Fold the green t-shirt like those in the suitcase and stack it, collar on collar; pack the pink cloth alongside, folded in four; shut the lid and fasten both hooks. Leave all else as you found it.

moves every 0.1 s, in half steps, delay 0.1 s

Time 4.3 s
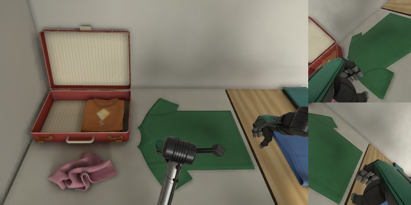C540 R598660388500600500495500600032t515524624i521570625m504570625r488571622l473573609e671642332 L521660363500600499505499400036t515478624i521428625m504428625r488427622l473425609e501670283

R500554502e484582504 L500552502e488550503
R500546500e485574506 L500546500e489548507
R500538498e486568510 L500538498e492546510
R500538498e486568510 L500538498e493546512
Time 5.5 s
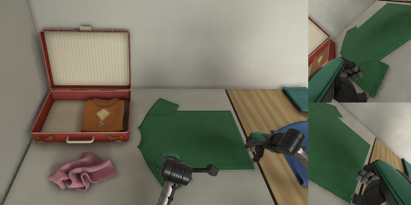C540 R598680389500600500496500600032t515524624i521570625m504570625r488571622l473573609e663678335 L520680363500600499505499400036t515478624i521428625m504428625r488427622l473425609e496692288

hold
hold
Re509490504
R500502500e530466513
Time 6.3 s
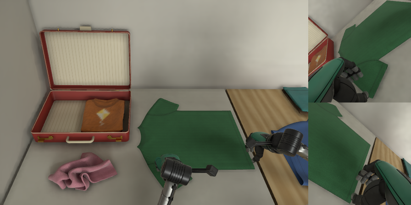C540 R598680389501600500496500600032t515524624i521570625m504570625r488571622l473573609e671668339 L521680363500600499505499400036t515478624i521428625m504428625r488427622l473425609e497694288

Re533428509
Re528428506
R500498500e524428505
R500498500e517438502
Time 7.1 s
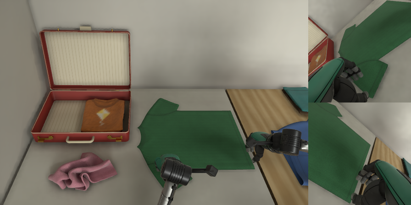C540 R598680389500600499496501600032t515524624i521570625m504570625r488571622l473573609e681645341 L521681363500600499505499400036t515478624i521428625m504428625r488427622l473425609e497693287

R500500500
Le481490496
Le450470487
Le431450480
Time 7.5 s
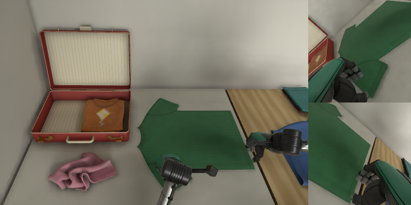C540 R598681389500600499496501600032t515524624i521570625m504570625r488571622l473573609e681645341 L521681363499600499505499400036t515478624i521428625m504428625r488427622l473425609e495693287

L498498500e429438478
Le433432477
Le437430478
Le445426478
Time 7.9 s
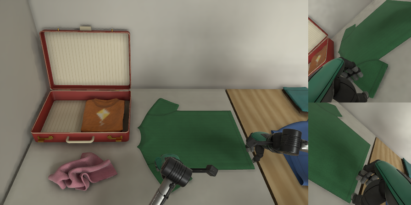C540 R598680389500600499496501600032t515524624i521570625m504570625r488571622l473573609e681645341 L520681363499600499505499400036t515478624i521428625m504428625r488427622l473425609e481680283

Le452426481
Le461426483
Le468432485
Le474434486
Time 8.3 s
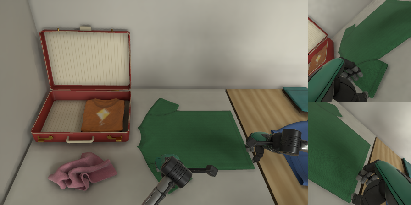C540 R598680389500600499496501600032t515524624i521570625m504570625r488571622l473573609e681645341 L520681363499600499505499400036t515478624i521428625m504428625r488427622l473425609e470665279

Le481442488
Le487456491
L500498498500498498500
hold
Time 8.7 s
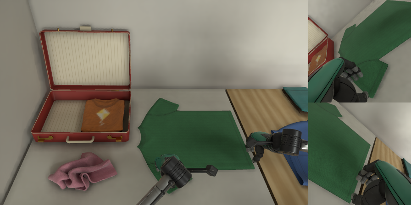C540 R598680389500600499496501600032t515524624i521570625m504570625r488571622l473573609e681645341 L520681363499600499505499400036t515478624i521428625m504428625r488427622l473425609e466653277

hold
hold
R500504500 L502504500
R500510498 L502510500
R500516498 L500516502
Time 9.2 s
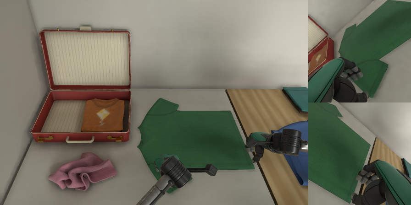C540 R598681389500600499496501600032t515524624i521570625m504570625r488571622l473573609e681645341 L520681363500600499505499400036t515478624i521428625m504428625r488427622l473425609e466652277

R500518498 L499518502
R500520498 L500520502502502500500
R500522498 L500520500
R498520499 L500520500
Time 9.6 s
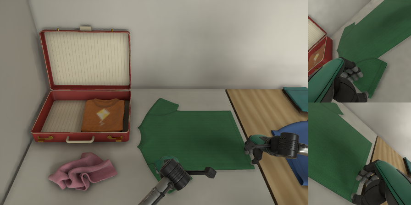C540 R598685389500600499496501600032t515524624i521570625m504570625r488571622l473573609e681647341 L521685363500600500505500400036t515478624i521428625m504428625r488427622l473425609e466653276

R498520499 L500518500
R500518498 L500516500
R500512500 L498512500
R500506500 L498506500
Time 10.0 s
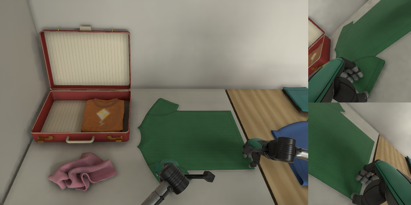C540 R598689388500600499496501600032t515524624i521570625m504570625r488571622l473573609e681649340 L521689363500600500504500400036t515478624i521428625m504428625r488427622l473425609e466654275

hold
hold
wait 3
R502498500 L502498500
hold
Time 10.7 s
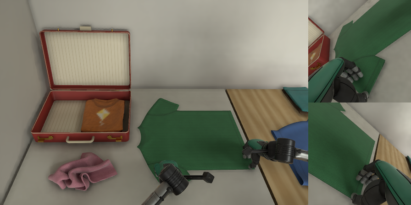C540 R598690388500600499496501600032t515524624i521570625m504570625r488571622l473573609e681649340 L520690363500600500504500400036t515478624i521428625m504428625r488427622l473425609e466654274

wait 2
R500502498 L500502500
R500504498 L500504500
R500506500 L500506500
R500506500 L500506500
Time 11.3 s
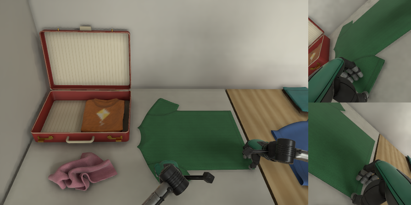C540 R598690388500600499496501600032t515524624i521570625m504570625r488571622l473573609e681649340 L521690364500600500504500400036t515478624i521428625m504428625r488427622l473425609e466654275

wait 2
Rm500500501
L500502500
R500502500t500503500i500497500m500498501r500497500l500497500 Lt500497500i500501500m500502500r500503500l500502500
Rt500505500i500495500m500495500r500495500l500495500 L500502502t500495500i500504500m500504500r500505500l500505500
R500504502t500505500i500495500m500495500r500495500l500495500 Lr500505500
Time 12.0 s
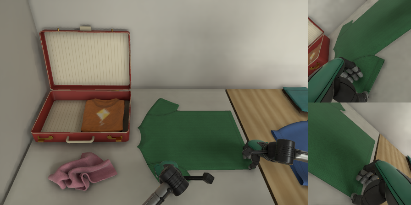C540 R598691388500600500496500600031t515524624i521570625m504570625r488570622l473572609e681650340 L521691364500600500504500400035t515478624i521428625m504428625r488428622l473426609e466654274

R501504504t500505500i500495500m500495500r500495500l500495500 L501502504t500495500i500504500m500504500r500505500l500505500
Rt500504500i500495500m500495500r500495500l500495500 L499502504t500496500i500504500m500504500r500505500l500505500
R499504502t500504500i500495500m500495500r500495500l500495500 L499502504t500496500m500504500r500505500l500505500
R499504504t500504500i500494500m500495500r500495500l500495500 L501502504t500496500i500504500m500504500r500505500l500505500
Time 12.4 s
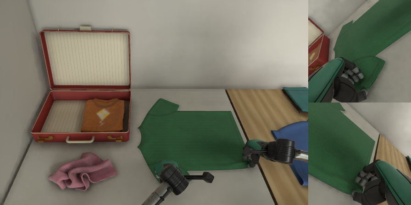C540 R598691389500600500496500600019t515530624i521564626m504564625r488564622l472566609e681650340 L521691364500600500504500400025t515473624i521433625m504433625r488435622l472432609e466655275

Rt500505500i500494500m500495500r500495500l500495500e500492502 L501504504t500496500i500504500m500504500r500505500l500505500
R500504502t500505500i500494500m500495500r500494500l500495500 L499504504t500496500i500504500m500504500r500505500l500505500
R500504502t500505500i500494500m500495500r500494500l500495500 L499504504t500495500i500504500m500504500r500505500l500505500
R501506504t500505500i500494500m500495500r500494500l500495500 L499504506t500495500i500504500m500504500r500505500l500505500
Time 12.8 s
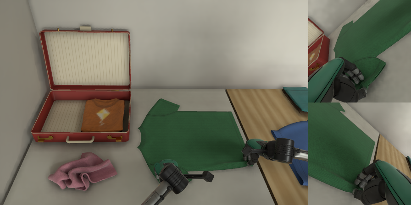C540 R598691390500600500496500600007t515535625i521557626m504557625r488557622l472560609e681648341 L521691365500600500504500400017t515469624i521437625m504438625r488441622l472438609e467655276

Rt500505500i500493499m500495500r500494500l500495500 Lt500495500i500504500m500504500r500505500l500505500
R500506502t500506500i500493499m500495500r500494500l500495500 L499504504t500495500i500504500m500504500r500505500l500505500
R501506504t500508499i500493498m500495500r500495500l500494500 L499504504t500494500i500504500m500504500r500506500l500506500
Rt500504498m500494499 L501504506t500494500i500504500m500504500r500506500l500506500
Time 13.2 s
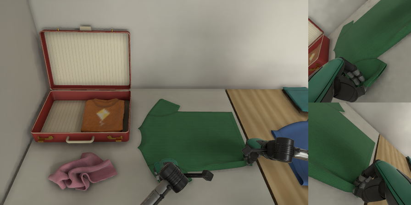C540 R598691390500600500496500600001t515537626i521553626m504553626r487550622l472553609e681648341 L520691366500600500504500400007t515464625i521442625m504442625r488447622l472445609e467656276

R500508502t500513496i499493498m500497498 L501504504t501494499i500504500m500505500
Rt502528489i498486494m501494496 Lt501493499i500505500m500505500
Rt505542479i497479490m501491494 Lt501496500i500505500m500505500
R500506502500502500500t505545476i497477489m501489494 Lt501498499i500506499m500506499
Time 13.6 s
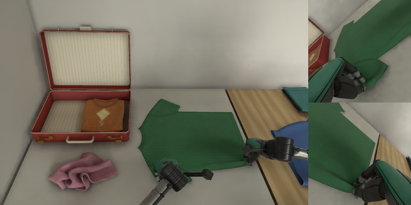C540 R598691391500600500495500600000t515536626i521551626m504551625r487547622l472549609e681648341 L520691366500600500504500400000t514461625i521445626m504446626r487453622l472450609e467656277

Li500507498m500507499
Lt501488496m500503498
L500506500t503472489i498513494m501506496
Lt505459480i498520491m501509494
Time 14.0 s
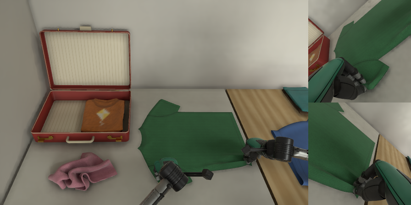C540 R598691391500600500496500600000t515538626i522551626m504551625r487547622l472549609e680649341 L520691367500600500504500400000t515463625i522448626m504450626r488453622l472451609e467656277

Ri497476488 Lt506457476i498522489m501510494
Li499523489
hold
L500504502
R502504501 L500498502
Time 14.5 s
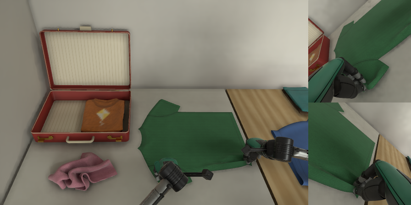C540 R598691391500600500496500600000t515538626i521552626m504551625r487547622l472549609e680649341 L520691366500600500504500400000t515460625i521447626m505449625r488453622l472451609e467656277

R500500502 L500490502
R500496502 L501480504
R500490502 L501472506
R501486504 L500464510
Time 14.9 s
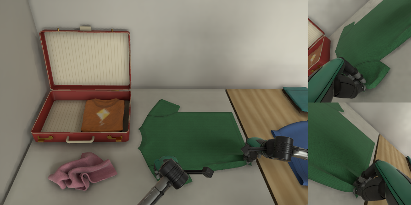C540 R598690391500600500496500600000t515538626i521552626m504551625r487547622l472549609e680648341 L520688367500600500504500400000t515460625i521447626m505449625r488453622l472451609e467656278

R501484504 L499460515
R501486504 L500460516
R499486506 L499460521
R500486508 L499456529e510494535
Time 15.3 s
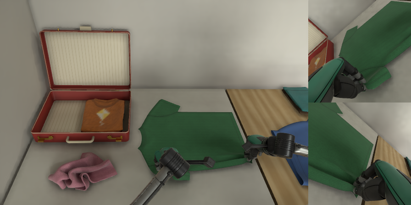C540 R598687392500600500496500600000t515538626i521552626m504551625r487547622l472549609e680647341 L520680370500600500504500400000t515460625i521447626m505449625r488453622l472451609e468656282

R500486510 L498456535
R500486510 L500458541
R499488513 L499464546
R499492513 L499472548
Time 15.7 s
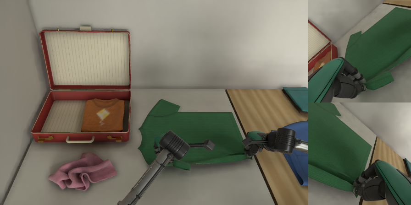C540 R598684394500600500496500600000t515538626i521552626m504551625r487547622l472549609e679646342 L520671379500600500504500400000t515460625i521447626m505449625r488453622l472451609e471655291

R499494513 L498480550
R499494515 L499482554
R500494516 L499484554
R499496515 L498490552
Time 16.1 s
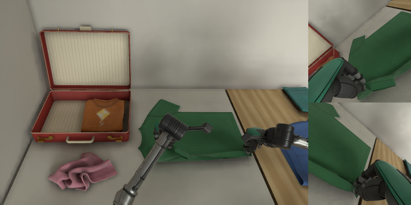C540 R597683397500600500496500600000t515538626i521552626m504551625r487547622l472549609e678646342 L520666390500600499504499400000t515460625i521447626m505449625r488453622l472451609e477654301

R501496512 L499494546
R500498510 L498496535502500500500
R499498506 L499498523
hold
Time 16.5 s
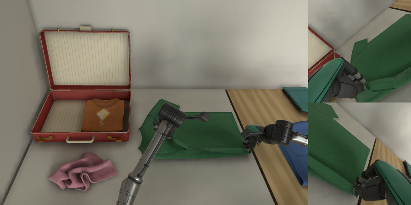C540 R597683400500600500496500600000t515538626i521552626m504551625r487547622l472549609e677646343 L519665399500600499504499400000t515460625i521447626m505449625r488453622l472451609e482653307

hold
hold
hold
hold
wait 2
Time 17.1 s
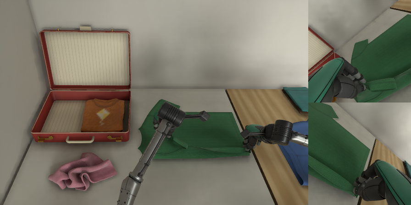C540 R597682400500600500496500600000t515538626i521552626m504551625r487547622l472549609e677646343 L519665399500600500504500400000t515460625i521447626m505449625r488453622l472451609e482653308

R500500502498500500500 L499500506
R501500504496500501500 L500502516498500500500
R500502508492500500500 L500504527496500499500
R501502512490500500500 L500508535496500499500
R499502513490500500500 L499512539494500499500
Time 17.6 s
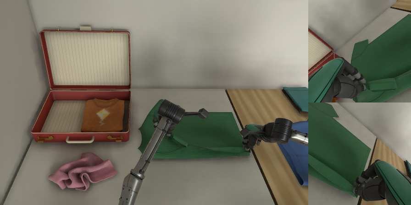C540 R597683401500600496496503600000t515538626i521552626m504551625r487547622l472549609e676646343 L519666402500600498504498400000t515460625i521447626m505449625r488453622l472451609e484653311

R499502513489500498500 L498516542494500499500
R499504513487500499500 L499518539496500501500
R499504513488500501500 L499518539496500501500
R500504510488498501500 L499520537494500499500
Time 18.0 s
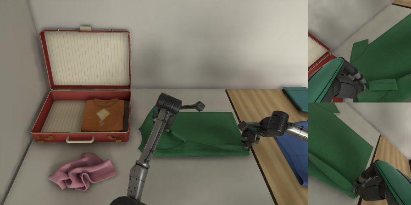C540 R597684403500599488496512599000t515538626i521552626m504551625r487547622l472549609e673645345 L519669411501600494504494400000t515460625i521447626m505449625r488453622l472451609e490651317

R500506510487500499500 L498522533494500499500
R500506510487500499500 L499526531496500501500
R500508508487500499500 L499532531496500501500
R500508508487500499500 L499534529496500499500
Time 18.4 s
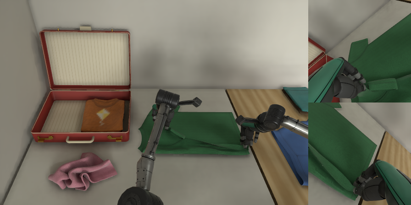C540 R597685405501598478496522598000t515539626i521552626m504551625r487547622l472549609e669645346 L518674418501599489504489401000t515460625i522447626m505449625r488453622l472451609e497650322

R500508508488500501500 L501536529496500499500
R499508506490500500500 L500536525496500501500
R499508506492500500500e485492506 L501534520496500501500
R499506504492500500500 L499526515496500501500
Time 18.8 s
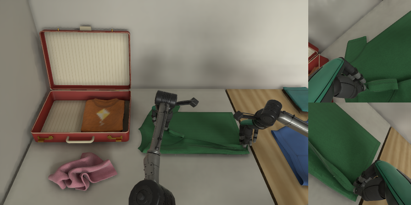C540 R597687407501595470496530595000t515539626i521552626m504551625r487547622l472549609e665645347 L518682424501599484504484401000t515460625i522447626m505449625r488453622l472451609e505649326

R500504502 L500518508
R500502500498500499500 L501510504
hold
hold
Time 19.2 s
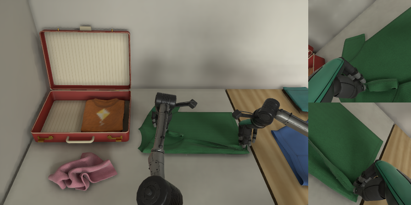C540 R597688407501594466496534594000t515539626i521552626m504551625r487547622l472549609e664645348 L518687426501598482504482402000t515460625i522447626m505449625r488453622l472451609e509648328

hold
R502500500 L501500494
L500502490
R500502500 L499504486
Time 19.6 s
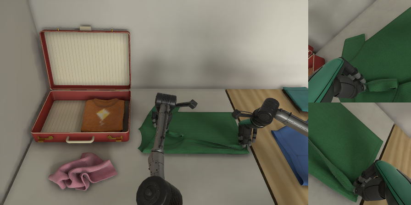C540 R597688408502594466496534594000t515539626i521552626m504551625r487547622l472549609e663644348 L518687426501598483504483402000t515460625i522447626m505449625r488453622l472451609e508648328

L499504488
L500502492
hold
hold
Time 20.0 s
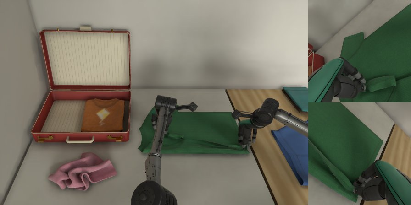C540 R597688408502594466496534594000t515539626i521552626m504551625r487547622l472549609e663645348 L518688424501599483504483402000t515460625i522447626m505449625r488453622l472451609e505651326

hold
Rt505538480i498479490m501491495r500502500l500502500 Lt505463480i498519490m500508495r500498500l500498500
R500498498502500501500t502517492i499496498m500504499r500508500l498509501 L500496500t502484493i499502498m500495499r500492500l498490501
R500496498504500501500t500490499i500515500m500518500r499523500l499521501 Lt501511499i500483501m500482500r498474502l499478501
R500496500t500479500i500520500m499522501r499525500l501524500 L502496500t501522500i500483500m500478501r499475500l500478500
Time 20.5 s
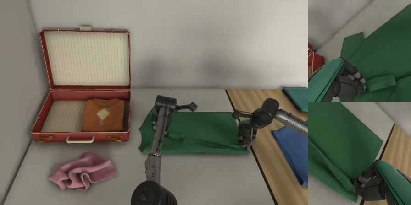C540 R597688408501594466496534594000t515539625i521553626m505553625r487549622l472552610e664645348 L518688424501598483504483402000t514459625i521445626m504448625r488450622l472448610e505651326

R500496500504500499500t500475500i500520499m500519500r500518500 L502496500t500527500i500481498m500481500r500481500
R500494498t500485500m500509500r501509499l501509499 L500496500t499516500i500490499m500491500r501493498l501492499
R500494498504500501500t500496499i500504499m500502499l500504499 L500496498t500504500i500496500l501496499
R500494500t500501500 L500496498
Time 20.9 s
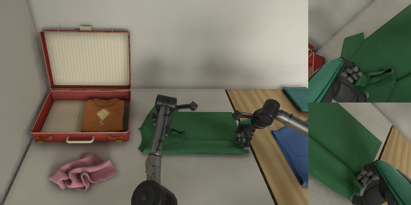C540 R597687408501595469496531595041t515518624i521574626m504575625r487574622l472575610e665645348 L518687424501598483504483402041t515482624i521426625m504425625r487425622l472426610e505650326

R500496500502500500500 L500496498i500501500m500501500
R500496500504500499500 L500496500
R500496498 L500496500
R501496498502500501500 L500496500
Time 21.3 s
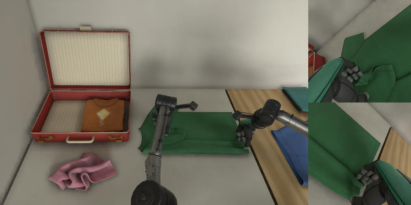C540 R597687408501596471496529596040t515519624i521575625m504575625r488575621l472577609e665644347 L518686424501598483504483402040t515481624i521426626m504426625r487425621l472424609e505650326

R502496500504500501500 L500496500
R500496500 L500496500
hold
hold
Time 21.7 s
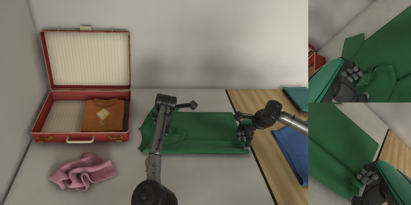C540 R597686408501596473496527596040t515519624i521575625m504575625r488575621l472577609e666644347 L518686424501598483504483402040t515481624i521426625m504426625r487425621l472424609e505650326

hold
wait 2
R501498506506500501500t500502500i500499500m500499500r500499500l500497500 L501498504502500500500t500498500i500502500m500502500r500501500l500502500
R501498512510500500500i500499500m500500501r500496500l500496500 L500498510506500499500t500496500m500501500r500506500l500506500
R499498523516500500500t500510499i500495500m500498500 L498498519510500500500t500491498i500505499m500502499
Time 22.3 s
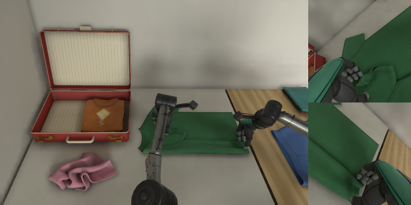C540 R597686408501597475496525597040t515519624i521574625m504574625r488575621l472577609e667644347 L518686424501599483504483402039t515480624i521426625m504426625r487425621l472424609e505650326

R497498530521500501500t500502500i500498500r500499500 L498500525513498501500t500499500i500501500m500501500r500501500l500499500
R499498531521500501500t500505499i500498499m500498499r500499500 L499500529515498501500t500502500e502496501
R500498533521500501500t501513497i500493499m500495499 L501498529515500501500
R500498533521500501500t500501500i500499500m500500501 L498498525515500501500i500499500
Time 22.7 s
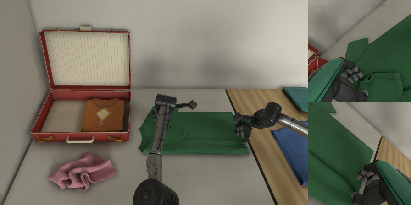C540 R597686415500599488496512599032t515525624i521571625m504573625r488572621l472573609e667645347 L518686430501600492504492400033t515477624i521429625m504428625r487428621l472426609e506649327

R499496531516500500500t500506499i500496500m500498500r500495500l500495500 L499498521513500501500
R500492527513500501500t499491502i500503501m500500501r500500501l501500500 L498494519511500502500
R498484527513500501500r500501500 L500486516510500500500
R500472525510500500500r500502500 L499472515510500500500
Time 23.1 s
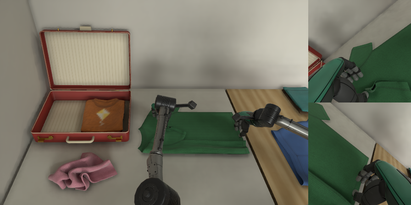C540 R596685422500600500496500600023t515531623i521568625m504570625r488569621l472571609e667645347 L517685435500600500504500400036t515479624i521428625m504428625r487428621l472425609e507649327

R499462523508500500500l500501500 L499462513508500500500
R499456521508500500500e493478504 L501454512506500501500
R500456518506500501500e493476504 L500454508506500501500
R501464512 L501462506
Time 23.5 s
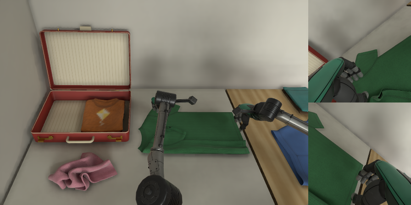C540 R596678428500600507496493600031t515524625i521570625m504570626r488571621l473573609e665643348 L517678438500600506504506400036t515479624i521428625m504428625r487428621l472425609e508646328

R500474508 L499472502
R499486504 L500486502
L500494500
hold
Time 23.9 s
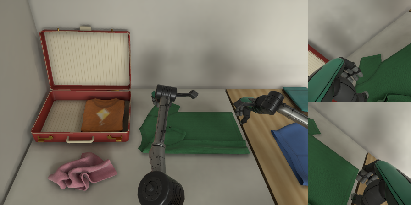C540 R596672430499600508496492600031t515524625i521570625m504570626r488571621l473573609e663640348 L517672439500600508504508400036t515479624i521428625m504428625r487428621l472425609e509643329

hold
B500500499
R500500498 L499498496
R497500497 L496498493500498500500 B502501497
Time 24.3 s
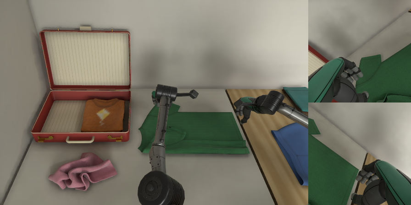C540 R597672430499600508496492600031t515524625i521570625m504570626r488571621l473573609e663640348 L518672439500600508504508400036t515479624i521428625m504428625r487428621l472425609e509643329

R494498493500498500500 L493500489 B503503495
R490500494 L491502488500498500500 B504504494
R488500493500496500500 L486500483500496500500 B505505493
R487498489 L487498479500496500500 B506506490
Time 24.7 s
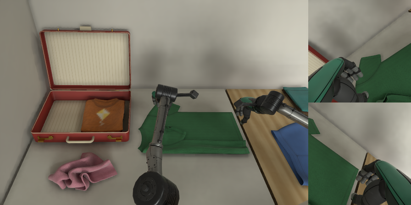C540 R596672430499600508496492600031t515524625i521570625m504570626r488571621l473573609e664640348 L517672439500600508504508400036t515479624i521428625m504428625r487428621l472425609e506645329

R487500489500496500500 L486500477500496500500 B506507488
R485500487500494500500 L483500473500494500500 B507508487
R482498486500494500500 L480498470500494500500 B509509486
R482498484500494500500 L477500466500494500500 B510509485
